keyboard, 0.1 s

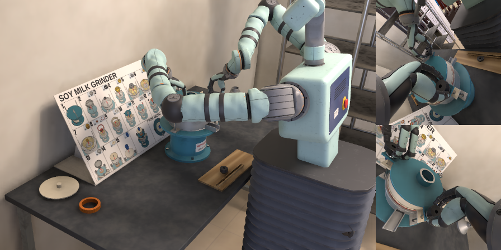R 148 711 1636, 0 100 0, -68 0 74, 30, tips 13 17 105, 20 59 105, 5 59 105. L -9 712 1550, 0 100 -1, -84 0 -54, 29, tips 13 -17 105, 20 -58 105, 4 -60 106. Base. Camera 978, 2 46 89, 100 -5 0

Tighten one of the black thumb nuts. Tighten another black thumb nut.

R> q12 z5 L> q12 z5 index 0 -1 0
